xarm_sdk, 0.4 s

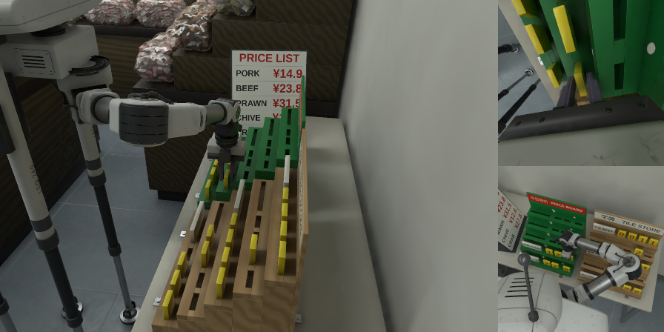R 600 75 111, 1 -1 -100, 100 0 1, 22. Base. Camera 761 -900 783, -8 84 -54, 99 12 3
arm.set_servo_cartesian([599.7, 75.2, 111.2, 179.6, 0.4, 90.0])
arm.set_gripper_position(169)
base.move(0.0, 0.0, 0.0)

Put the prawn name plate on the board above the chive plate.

arm.set_servo_cartesian([592.7, 58.4, 155.8, 179.6, 0.3, 90.1])
